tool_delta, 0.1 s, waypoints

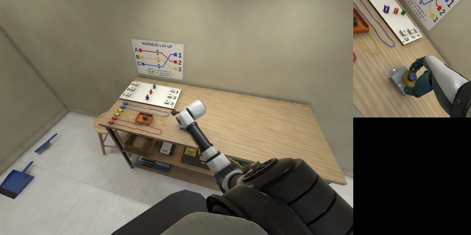R 66 648 546, 1 100 0, -9 0 100, 50, tips 15 14 125, 24 79 125, 6 79 125, -10 41 63, -22 40 58. Base. Head -31 48. Camera 714, 0 75 66, 100 0 0

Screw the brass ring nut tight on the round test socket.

R500500500499501424501t499500499i500500500m499500500r500500502l500500501 B500500500 E505501
